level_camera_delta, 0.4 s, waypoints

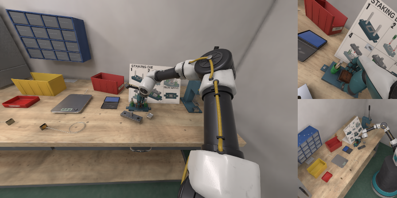R -34 413 583, -12 99 0, -6 0 100, 38, tips 15 19 124, 21 72 125, 4 73 125, -13 72 122, -28 73 109. Base. Head -48 27. Camera 456, 5 53 85, 100 -10 0

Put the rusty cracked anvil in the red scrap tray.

R500501500500500500494t500505500i500498500m500498500r500490500l500492500 B500500500 E501500
